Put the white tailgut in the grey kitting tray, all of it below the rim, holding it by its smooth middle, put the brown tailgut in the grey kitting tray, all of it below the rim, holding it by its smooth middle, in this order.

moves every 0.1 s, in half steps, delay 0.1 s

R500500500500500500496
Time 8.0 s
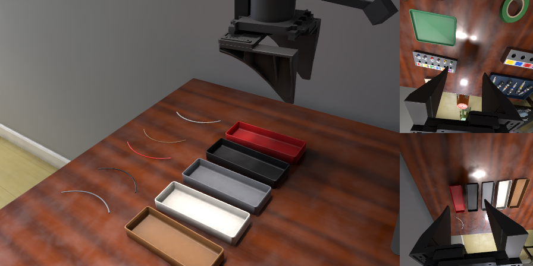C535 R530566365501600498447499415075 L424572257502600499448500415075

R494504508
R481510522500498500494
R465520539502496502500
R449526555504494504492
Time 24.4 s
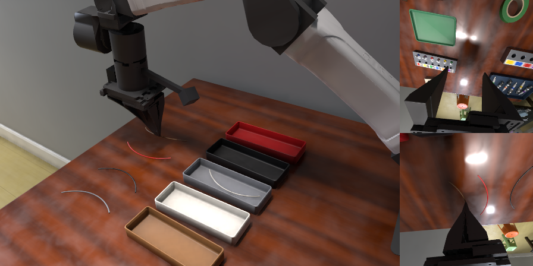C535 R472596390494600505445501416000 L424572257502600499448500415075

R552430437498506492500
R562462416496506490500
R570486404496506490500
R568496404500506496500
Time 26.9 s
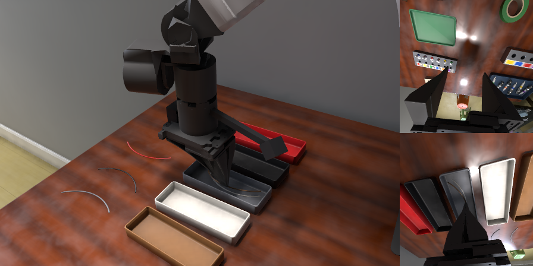C535 R502602356500600503438502422000 L424572257502600499448500415075

hold
hold
hold
R506508504500500498510
R506508504500500498508
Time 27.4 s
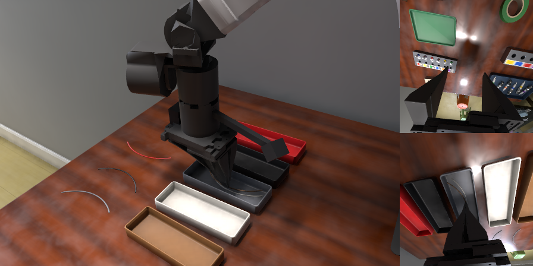C535 R502603356500600503438502422000 L424572257502600499448500415075

hold
hold
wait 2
R504492502
R504474502
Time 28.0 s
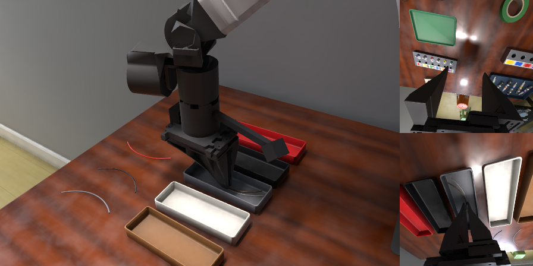C535 R503603356501600502438502422006 L424572257502600499448500415075

R500452504
R494432504502498504512
R498416500
R506412496502500508525
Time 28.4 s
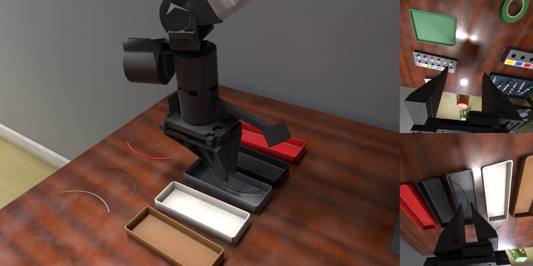C535 R504594356502600502438503421018 L424572257502600499448500415075

R514418492502500508500
R516430490502500506535
R514444488
R510454488502500504500
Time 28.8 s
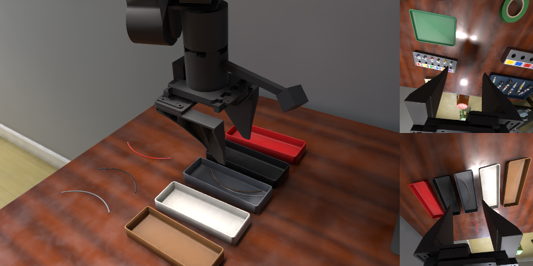C535 R507582355500600503438502421075 L424572257502600499448500415075

R508464490
R506470492
hold
hold
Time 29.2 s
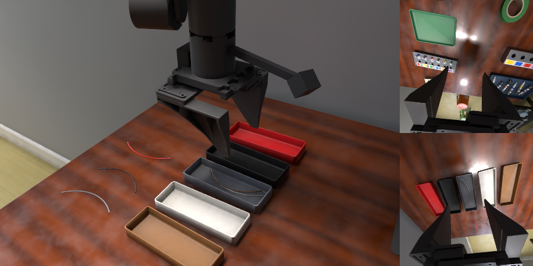C535 R508578353499600503438502421075 L424572257502600499448500415075

hold
hold
hold
hold
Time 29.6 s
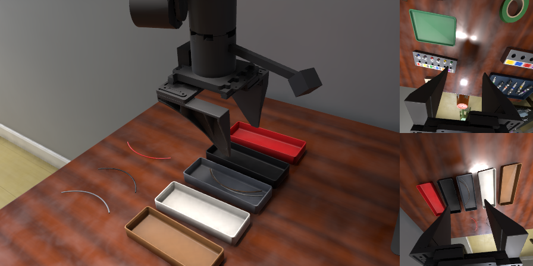C535 R508578353499600503438502421075 L424572257502600499448500415075

hold
hold
hold
hold
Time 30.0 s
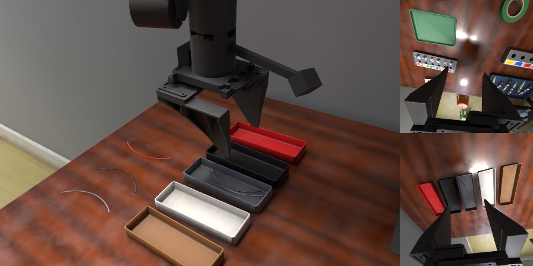C535 R508578353499600503438502421075 L424572257502600499448500415075

done
